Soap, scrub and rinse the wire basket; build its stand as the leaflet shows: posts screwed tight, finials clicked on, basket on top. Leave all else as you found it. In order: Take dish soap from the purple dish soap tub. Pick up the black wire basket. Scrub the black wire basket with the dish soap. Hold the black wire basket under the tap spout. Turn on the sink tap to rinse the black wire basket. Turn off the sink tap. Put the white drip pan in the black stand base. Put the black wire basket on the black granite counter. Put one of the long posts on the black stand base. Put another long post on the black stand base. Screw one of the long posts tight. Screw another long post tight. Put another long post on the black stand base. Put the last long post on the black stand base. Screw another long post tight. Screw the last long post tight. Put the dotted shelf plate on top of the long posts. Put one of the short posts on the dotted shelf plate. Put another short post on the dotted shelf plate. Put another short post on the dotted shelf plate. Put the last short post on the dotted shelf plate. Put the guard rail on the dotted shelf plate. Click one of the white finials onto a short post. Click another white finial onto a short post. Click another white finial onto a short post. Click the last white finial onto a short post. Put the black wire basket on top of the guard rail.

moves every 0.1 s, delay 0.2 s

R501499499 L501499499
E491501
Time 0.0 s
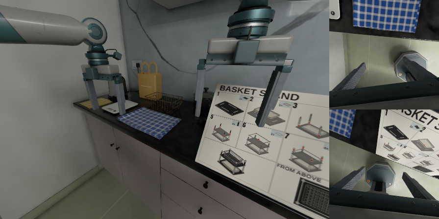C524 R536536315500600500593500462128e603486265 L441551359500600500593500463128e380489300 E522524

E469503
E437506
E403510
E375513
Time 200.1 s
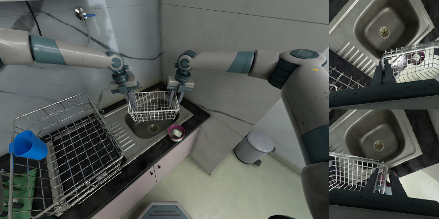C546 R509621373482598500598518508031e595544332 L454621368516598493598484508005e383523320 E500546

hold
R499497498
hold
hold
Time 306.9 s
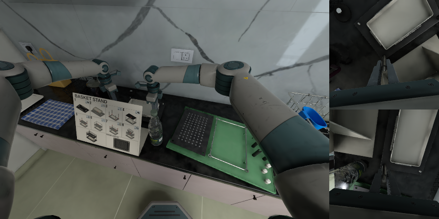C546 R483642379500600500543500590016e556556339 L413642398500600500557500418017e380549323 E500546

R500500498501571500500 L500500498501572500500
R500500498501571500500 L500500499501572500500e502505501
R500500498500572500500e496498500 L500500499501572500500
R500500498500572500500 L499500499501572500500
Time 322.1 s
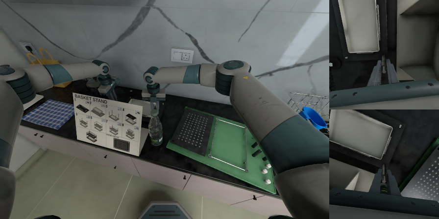C546 R483643379500600500597500476017e556555339 L412643398500600500464500407017e379553322 E500546

R501499499500573500500e496498500 L500499499500572500500
R501499499500574500500 L500499499500573500500e503506502
R501499499500574500500 L500499499500573500500
R502499499500570500500 L500499499500569500500
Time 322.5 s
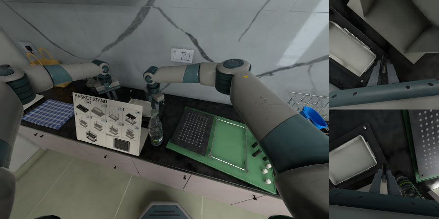C546 R483643379500600500547500412017e555553339 L412642398500600500407500463017e378553322 E500546

R502499499500550500500 L501499499500550500500
Le503501502
R502499499500510500500 L501499499500510500500
hold
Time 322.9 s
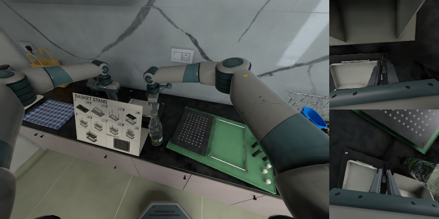C546 R483643379500600500486500401016e555553339 L413643398500600500403500524017e378555322 E500546

hold
hold
R501499499500477500511e497501500 L500499499500477500511
R501499499500455500500 L501499499500454500500e504499502
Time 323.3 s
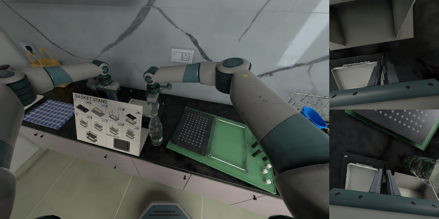C546 R483643379500600500484500401016e555553339 L413643398500600500404500527017e378555322 E500546

R501499499500436500500 L501499499500435500500
R501498498500431500500 L502498498500429500500e504497502
R501499498500429500500 L501498498500428500500
R501499498500429500500e498506500 L501498498500428500500e504496503
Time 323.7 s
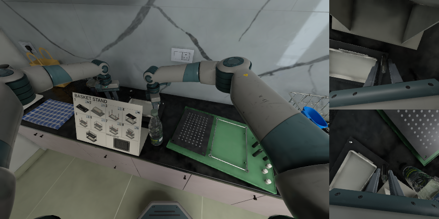C546 R483643379500600500541500409028e555553339 L412643398500600500405500468028e378553322 E500546

R501499498500428500500 L501498499500427500500
R501499499500428500500 L501498499500427500500
R501499499500429500500e497505500 L501499499500427500500e507499505
R501499499500429500500 L501499499500427500500
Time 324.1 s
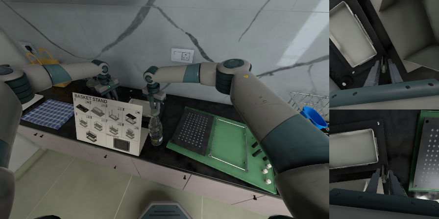C546 R483643379500600500594500467028e556555339 L412643398500600500460500409028e379552322 E500546

R501499499500429500500 L501499499500427500500
R501499498500428500500e497504500 L501499498500427500500e505499503
R501499499500428500500 L501498498500428499500
R501498499500429500500 L501498498500428499500
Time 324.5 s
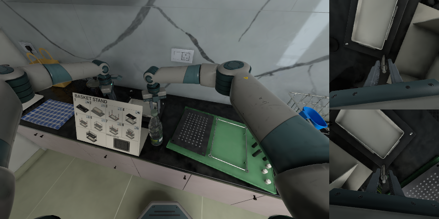C546 R483643379500600500589500546028e556556339 L412643398500600500540500408028e379551322 E500546

R501498499500429500500e497504500 L501498499500427499500e506497505
R501499499500429500500 L501499499499427500500
R501499499501428500500 L501498499499427500500
R501500499501428500500e497503500 L501498498499427500500e507496504
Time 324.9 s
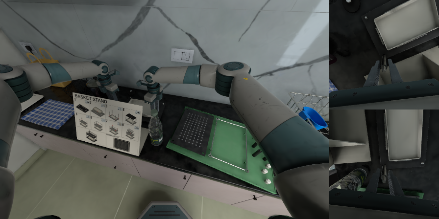C546 R483643379500600500528500596028e556557339 L412643398500600500595500467028e379549323 E500546

R501499499500429500500 L501499498500427500500
R501499498500429500500 L501498498500428500500
R501499498500429500500e497503500 L501498499500428500500e507496504
R501499498500428500500 L501498499500428500500
